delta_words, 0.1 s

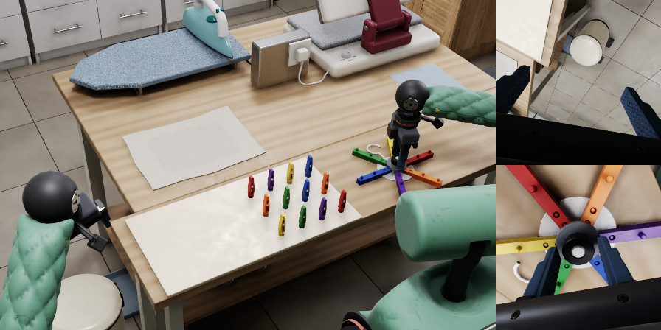R 462 1166 1417, 0 100 0, 9 0 -100, 46. L -298 919 847, 0 91 41, -77 26 -58, 110. Base. Camera 1214, 2 65 76, 100 -3 0

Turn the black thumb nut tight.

R up 2 near 1 ccw 1 L near 1 B500500500
